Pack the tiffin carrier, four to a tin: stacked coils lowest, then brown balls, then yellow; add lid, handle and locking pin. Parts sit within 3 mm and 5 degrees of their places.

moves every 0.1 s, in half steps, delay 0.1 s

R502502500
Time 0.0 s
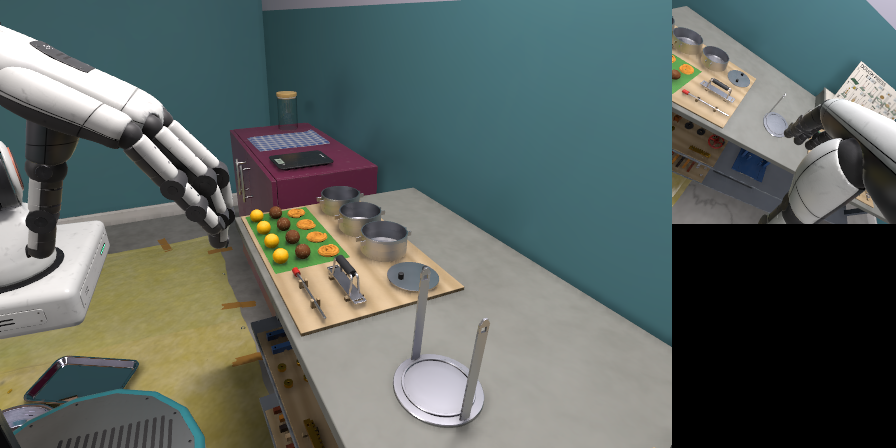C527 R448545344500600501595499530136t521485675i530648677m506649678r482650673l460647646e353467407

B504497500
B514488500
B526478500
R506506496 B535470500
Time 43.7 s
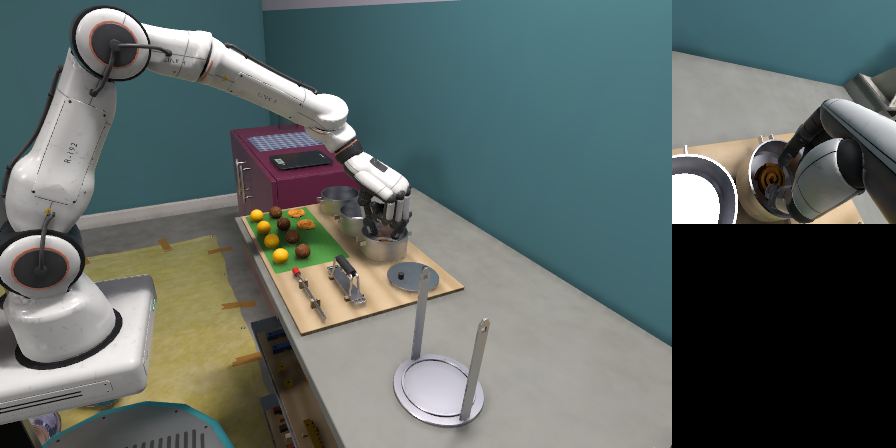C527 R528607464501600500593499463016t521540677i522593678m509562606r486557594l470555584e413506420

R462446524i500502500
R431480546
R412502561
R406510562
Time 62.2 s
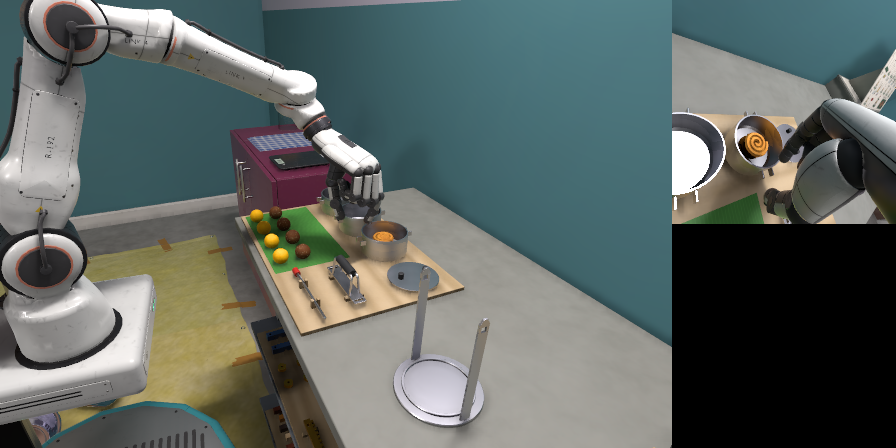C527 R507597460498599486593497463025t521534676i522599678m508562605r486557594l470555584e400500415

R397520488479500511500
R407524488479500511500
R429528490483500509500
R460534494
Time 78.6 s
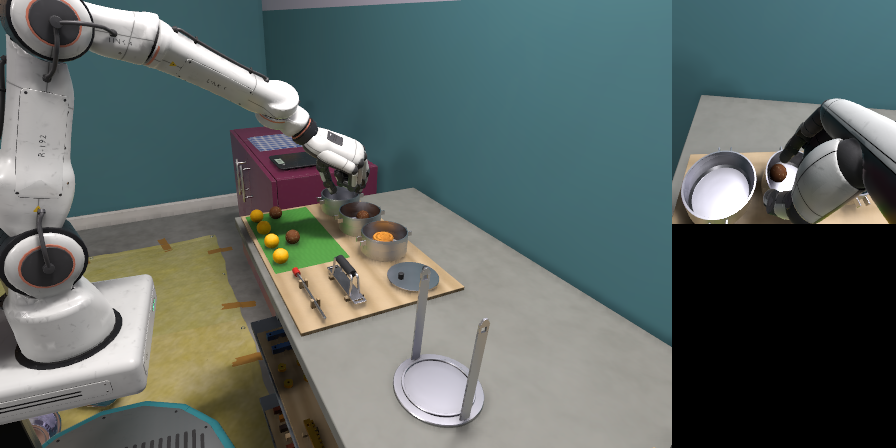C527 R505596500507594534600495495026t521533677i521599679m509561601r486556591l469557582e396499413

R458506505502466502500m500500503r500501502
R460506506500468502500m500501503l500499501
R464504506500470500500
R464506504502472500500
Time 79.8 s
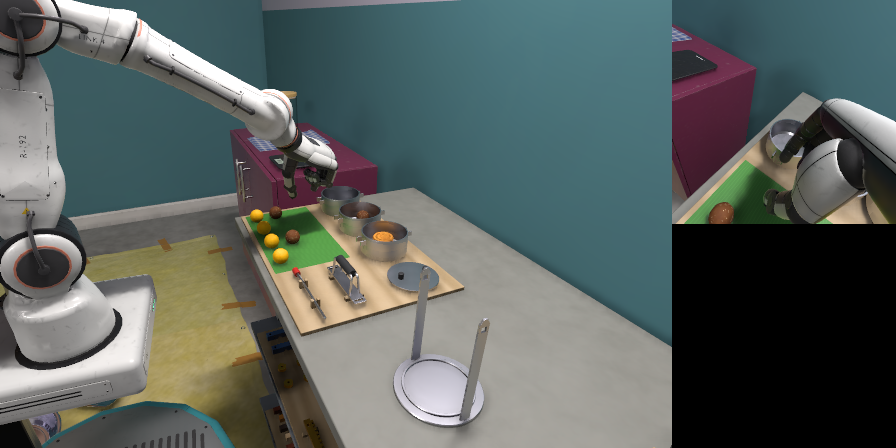C527 R477598505482594529578495563026t521533677i521599679m509562605r486557594l469555585e391497406

R451508509500462502500
R453508509500462502500
R451508509500462504500
R453512509502464504500
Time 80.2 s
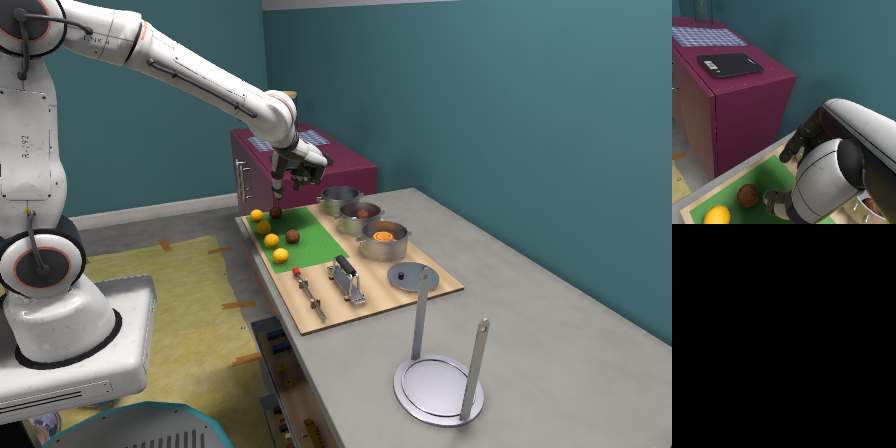C527 R467599506476594523557495582026t521533677i521599679m509562605r486557594l469555585e392497407

R462520506502470502500
R478532503500482502500
R490532501
R496518500500498502500
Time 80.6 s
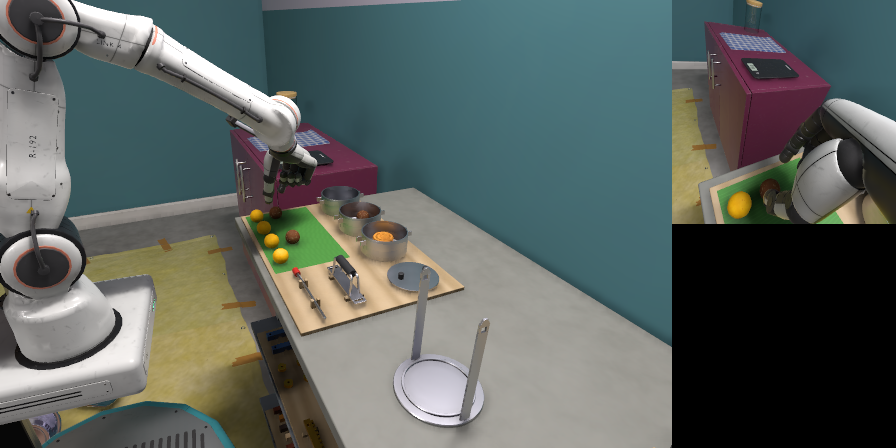C527 R459603507471594517539495592026t521533677i521599679m509562605r486557594l469555585e396498410

hold
hold
hold
R500516500
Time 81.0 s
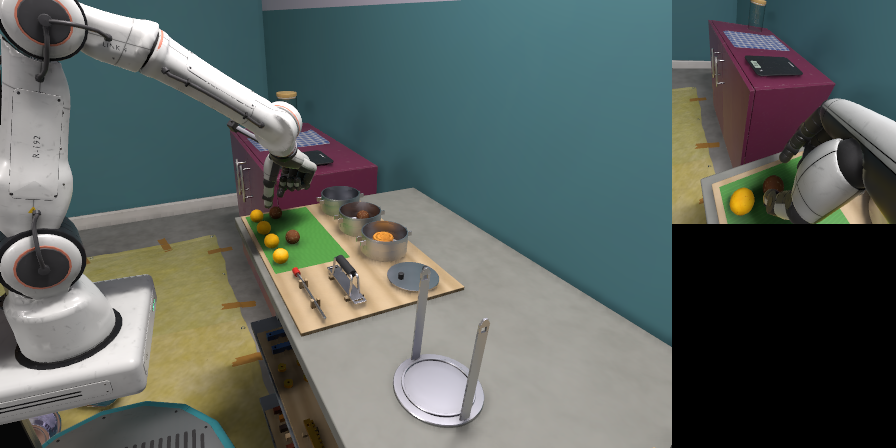C527 R459605508470594517538495592026t521533677i521599679m509562605r486557594l469555585e397499411

R500528500500500502500
R498534498
R500530498
R500526498
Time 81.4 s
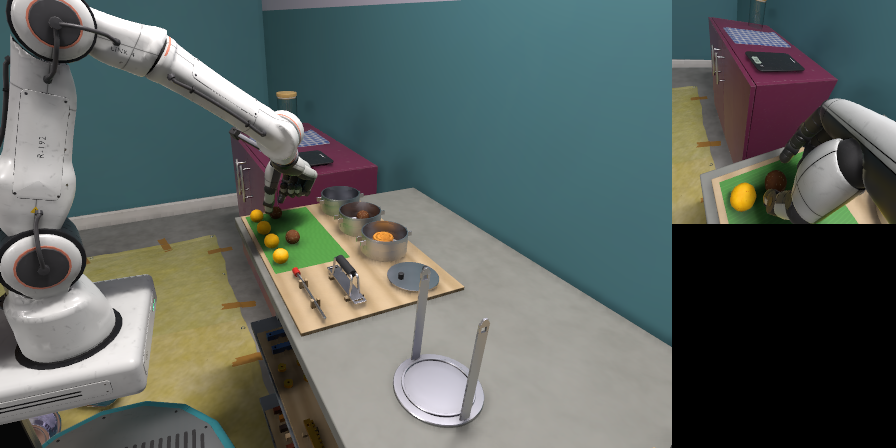C527 R459610507469594517538496592026t521533677i521599679m509562605r486557594l469555585e399499412

R500520500
R498512500
hold
hold
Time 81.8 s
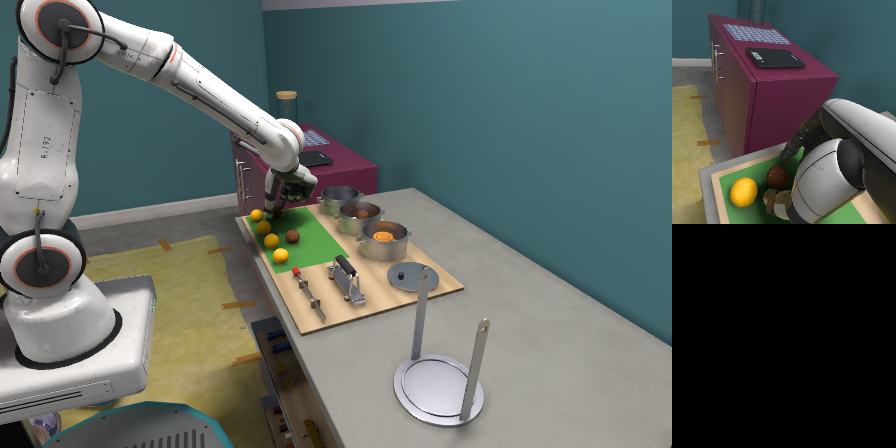C527 R459614507469594517538496592026t521533677i521599679m509562605r486557594l469555585e401500413

Rt500503500i500495500
Rt500505500i500493500
Rt500505500i500493499
Rt500504500i500493499
Rt500504500i500494500
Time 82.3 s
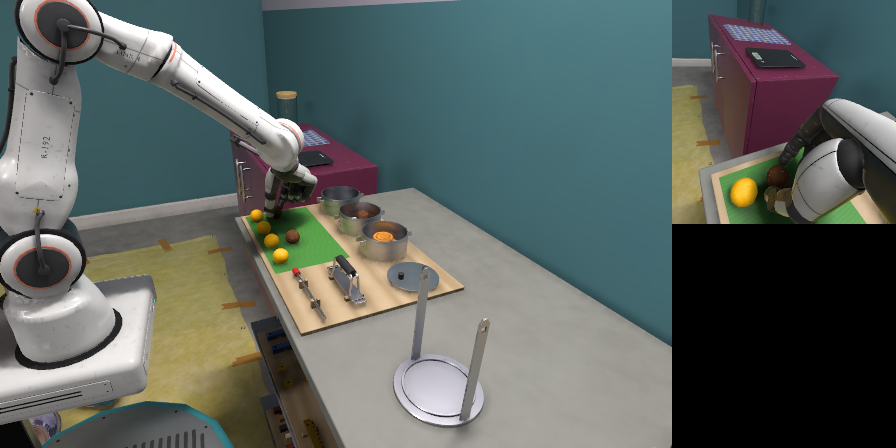C527 R459614508469594517538496592019t521538677i521593678m509562605r486557594l469555585e401500413

Rt500504500
Rt500501500i500501500
Rt501503499i501496498m500500499r500501499l501500499
Rt501506499i501493498m500500495r500500496l501501496
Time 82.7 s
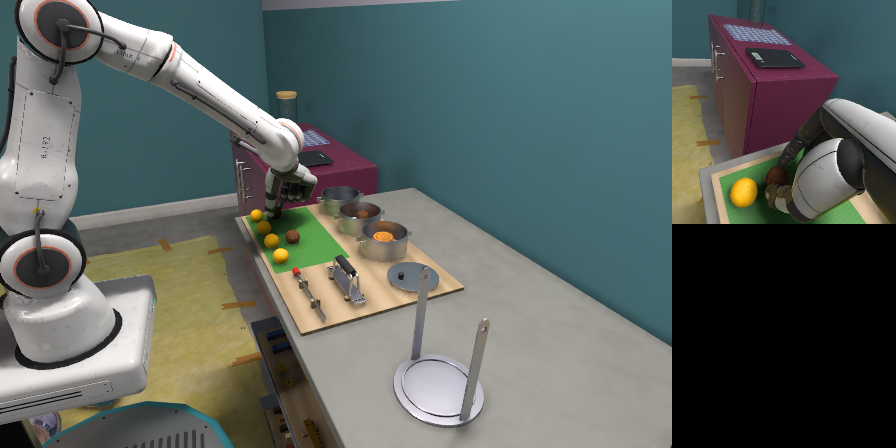C527 R459613508469594517538496592014t521540677i522589679m509562605r486557594l469555585e401500413

Rr500500496
Rt500506499m500500495r500500496l501501496
Rm500500496r500500496l501501497
Rm500500496r500500496l500501497
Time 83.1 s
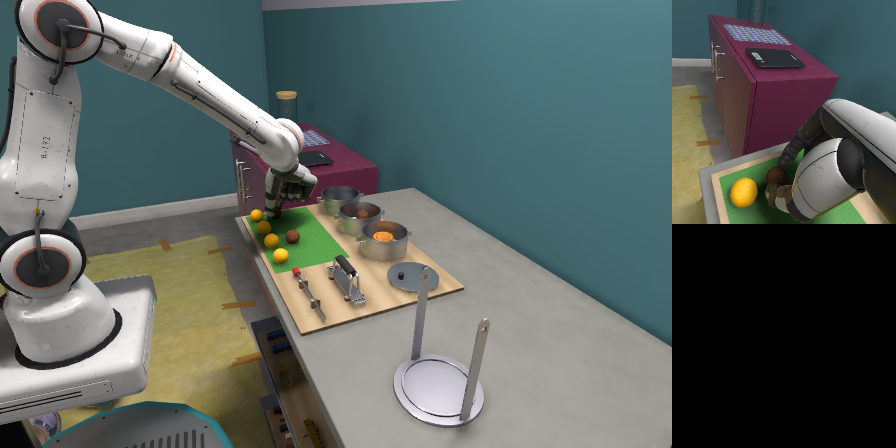C527 R459613508469594517538496592013t521541677i522587678m509562600r486557589l470556580e401500413

R500498498m500500496r500501496l500501497
R500486498m500500496r499501496l500501497
R500468500m500500496l500501497
R500446500m500501496r499502498
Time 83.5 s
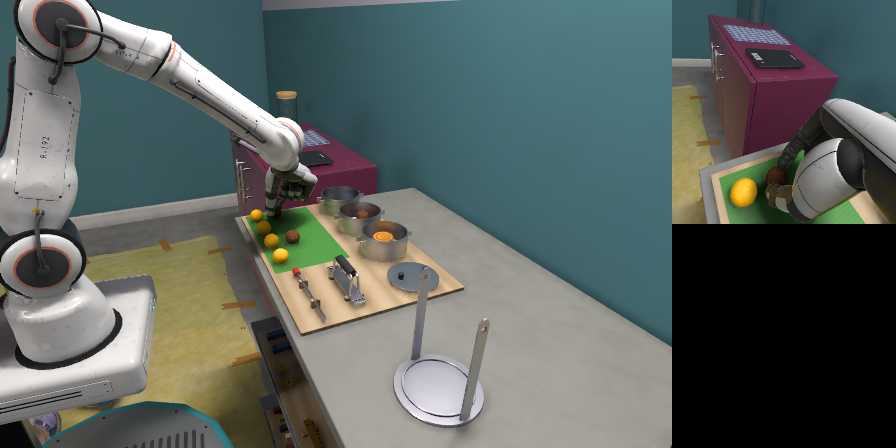C527 R459612507469594517538496592013t521541677i522587678m510563595r486558584l470558576e400500413

R506432498
R529436492t502507499i501494499r500502499
R555452485
R577476479
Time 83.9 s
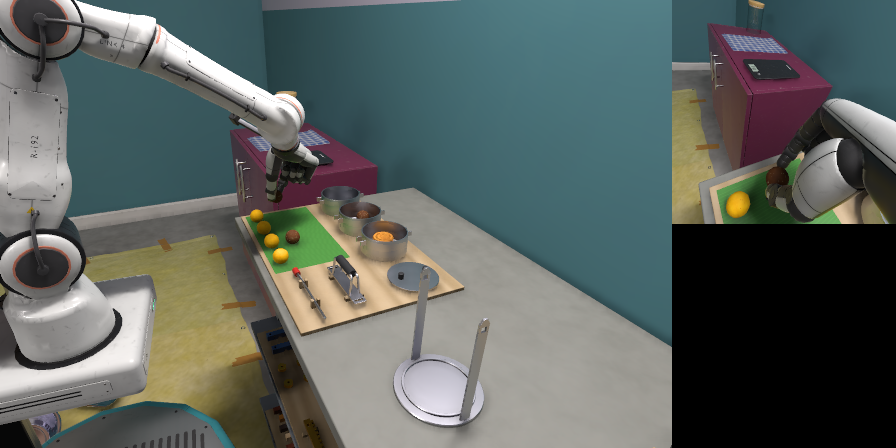C527 R461599507470594517538495592013t521541677i522587678m510564591r486559582l469559574e396498410

R590498475
R596508474
R598510474
R594508476
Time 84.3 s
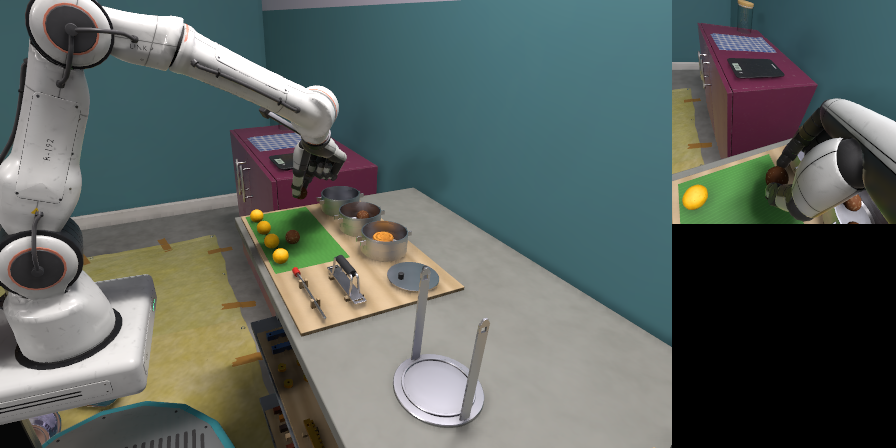C527 R480596502469594517538496593013t522542677i522588678m510563591r486560582l469558574e407502413

R594508476
R588506477
R577506479
R557506483
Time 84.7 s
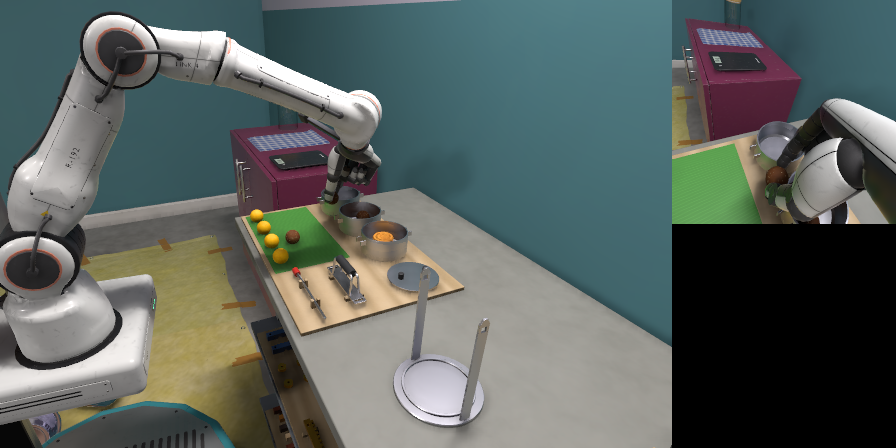C527 R500598497468593517538496593013t522542677i522588678m510563591r486560582l469559574e422509415

R535504490
R516502495
hold
hold
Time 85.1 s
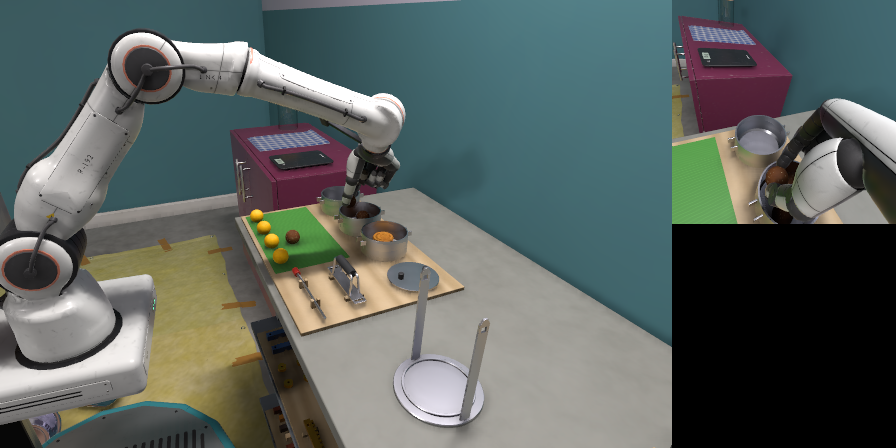C527 R510598495469593517538496593013t522542677i522588678m510563591r486560582l469559574e429514416

hold
hold
R498516502
R500534502
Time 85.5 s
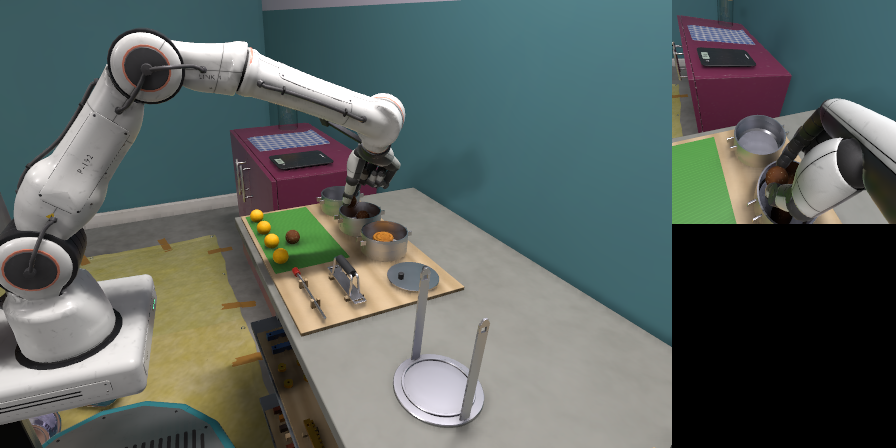C527 R510598495469594517538496592013t522542677i522588678m510563591r486560582l469559574e429514416

R500544500
R500540500
R500532500
R498526500t500505499i500495499
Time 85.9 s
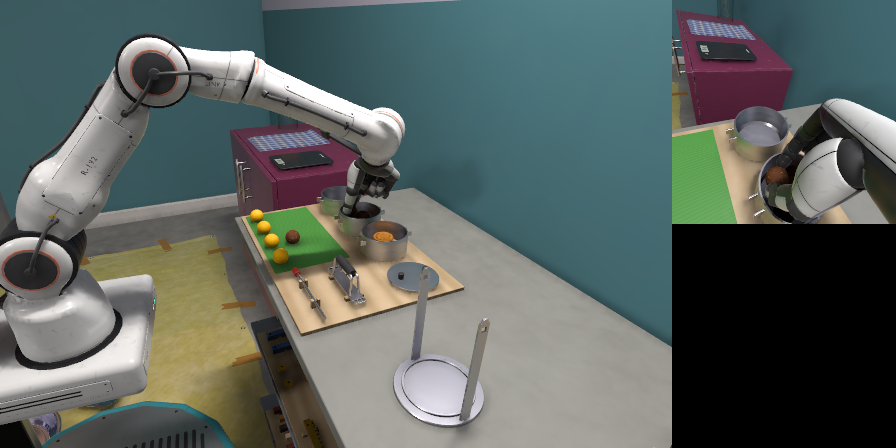C527 R510606495469594517538496592013t522542677i522588678m510563591r486560582l469558574e431516417

R498514500t500502500i500498500
Rt500499500i500501500
Rt500499500
Rt500498500i500502500
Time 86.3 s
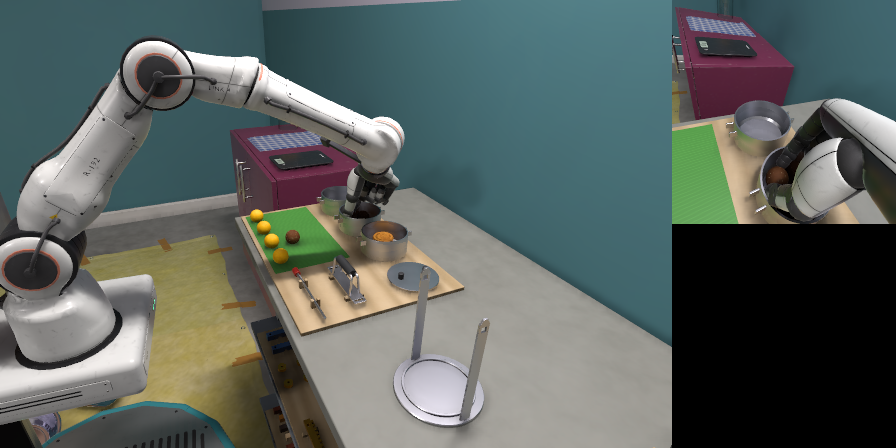C527 R510610495469594517538496592014t522541677i522589679m510563591r486560582l469559574e432516417

Ri499504500m500500503r500499503l500499502
Rt500500499i499503500m499501506r500497505l501497504
Rm499501506r500496505l501497505
Rt500501500m499498509r500497505l501497504
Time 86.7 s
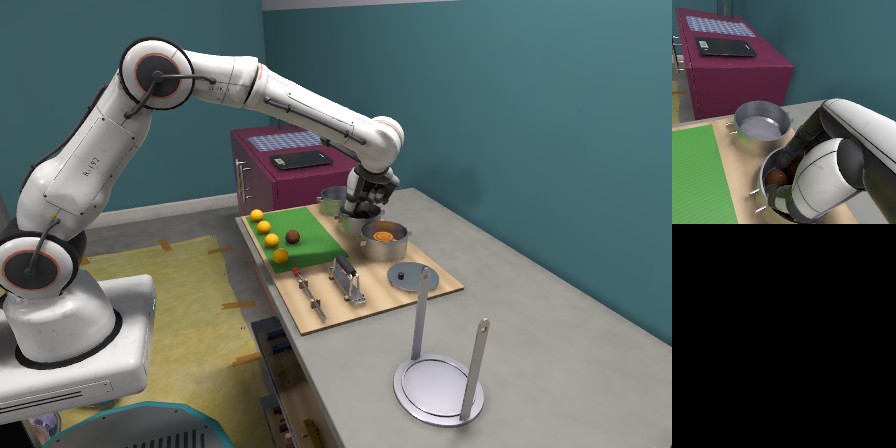C527 R510609495469594517538496592017t521540677i521592679m509563594r486558585l469557577e431516417

Rt500501500m500497506r500500503l500500502
Ri500499499m500498505r500500503l501500503
Rm500500503r500500503
Rm500501503r500500503l501500503
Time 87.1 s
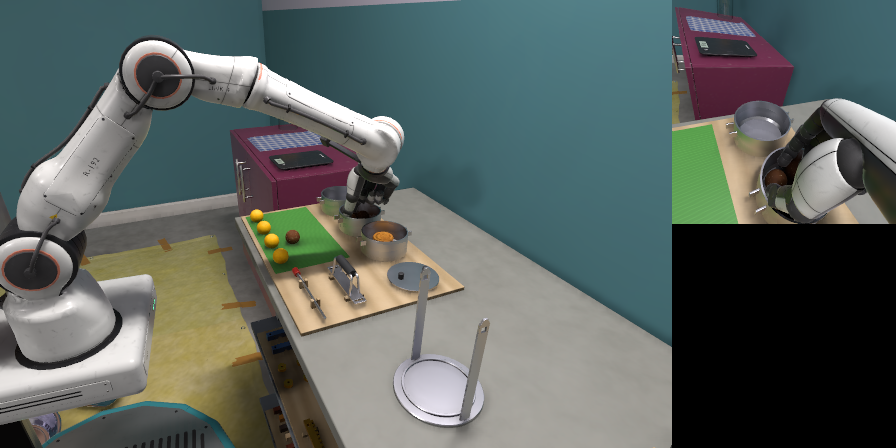C527 R510609495469594517538496592014t522541676i521592678m509561602r486556590l470555581e431516417

R500498500r500501502
R500484500r500501502l500501502
R498466498t500496500i500504500
R498444498t500492500i500507500
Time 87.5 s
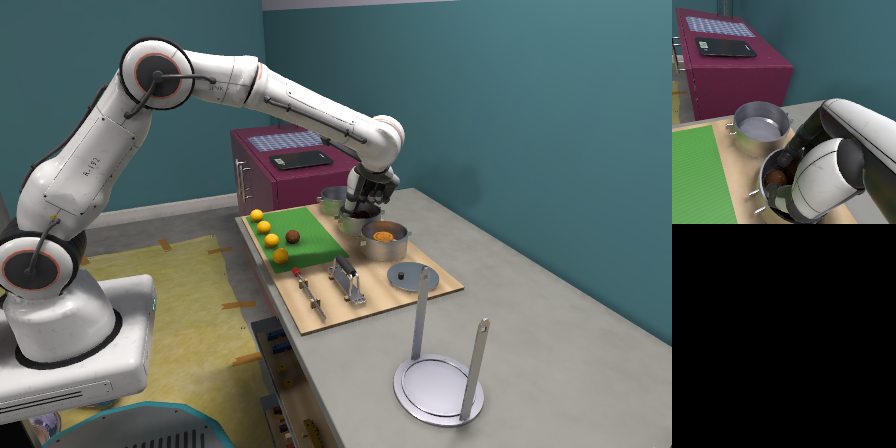C527 R510608495469594517538496592014t522541676i522592678m509562605r486557593l470555584e431516417

R492434496500498496500
R471448486497494486500
R447476475493488478500t500499500
R436498468494486472500
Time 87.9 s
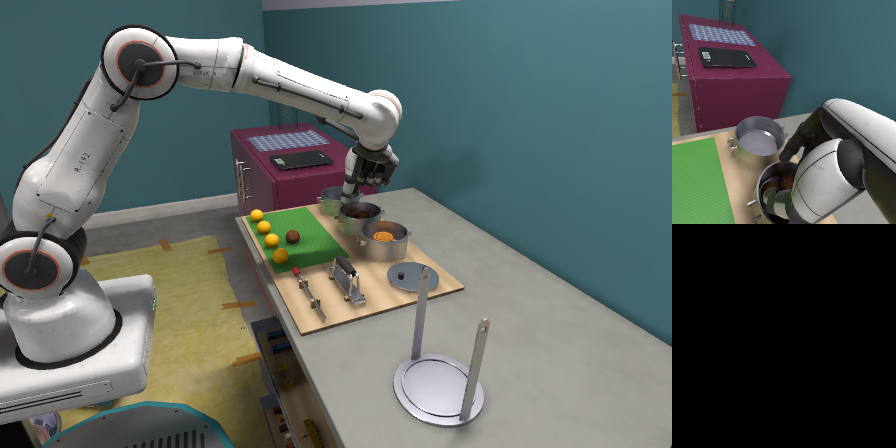C527 R508596494474595516536494593025t522534676i522599678m509562605r486557594l470556585e425511415

R436506466494484470500
R434508468492484469500
R434508468492484471500
R434508466492484471500
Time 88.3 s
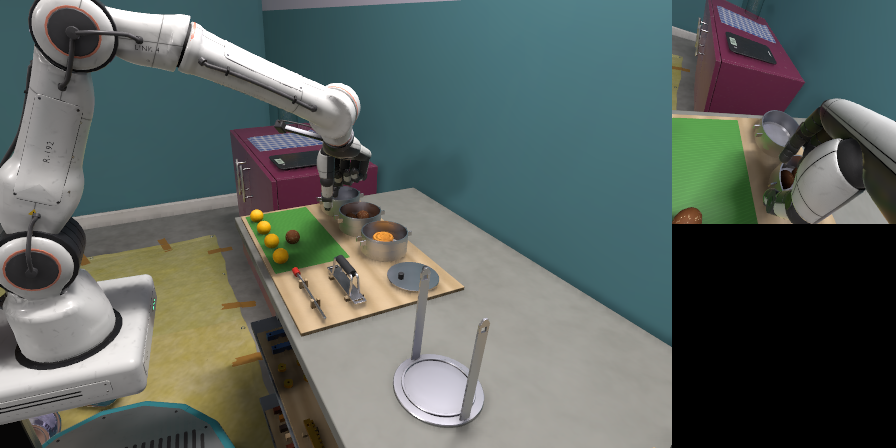C527 R495597487495599510524491597026t522534676i522599678m509562605r486557594l470556585e407501409

R436510466494486472500
R434510468494486472500
R434512468492484471500
R438518468492484473500
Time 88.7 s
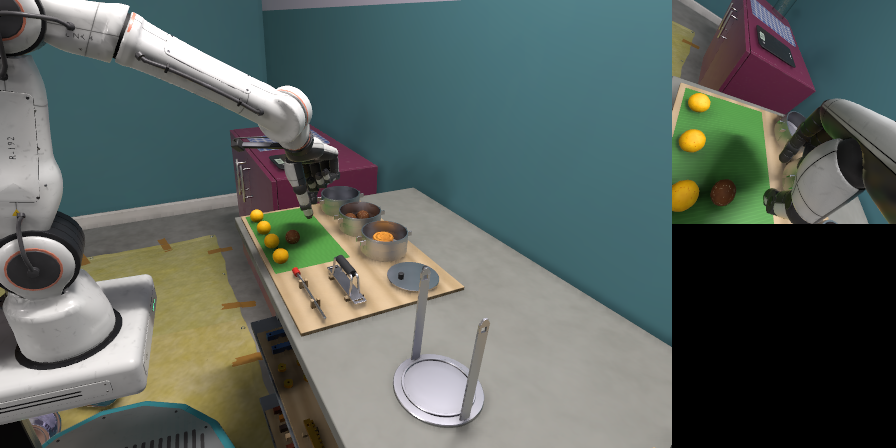C527 R483599479517598506512492599026t522534676i522599678m509562605r486557594l470556585e388496401

R444524471493486476500
R465530482495492484500
R485530491
R496522498
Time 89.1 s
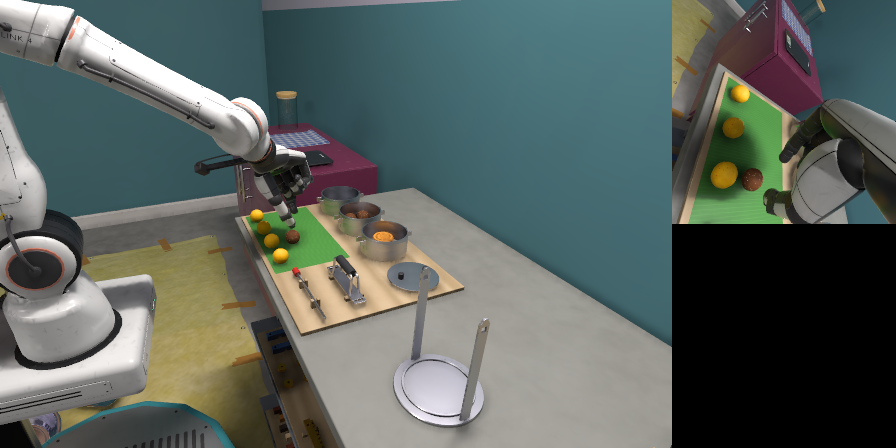C527 R473603473534594504502495600026t522534676i522599678m509562605r486557594l470556585e374496395

hold
hold
hold
R500514500
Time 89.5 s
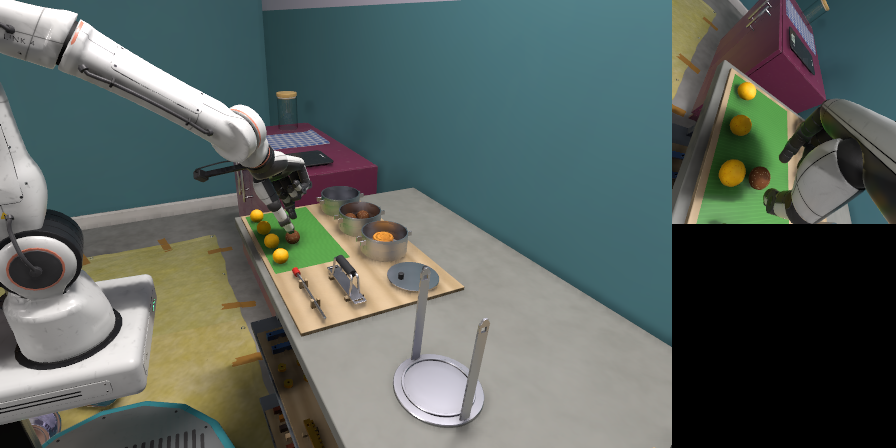C527 R472605473534594504502495600026t522534676i522599678m509562605r486557594l470556585e375495395

R500526500
R500532498
R500530498
R500526498
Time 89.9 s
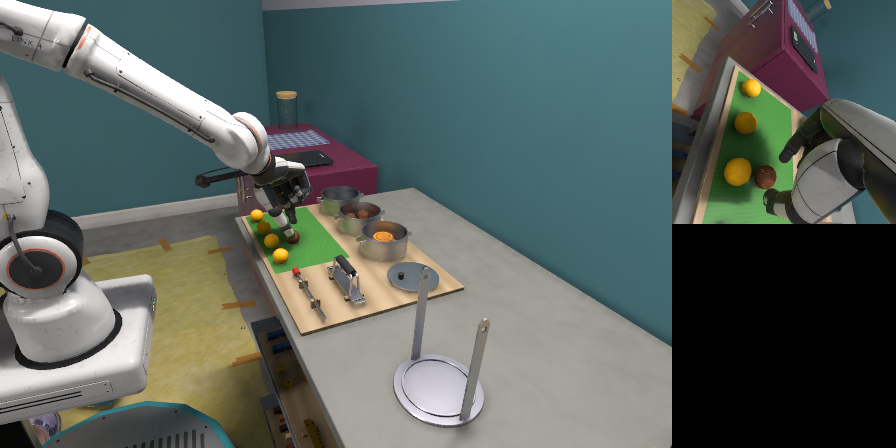C527 R472609473534594504502495600026t522534676i522599678m509562605r486557594l470556585e377495396

R498520500
R498512500
hold
hold
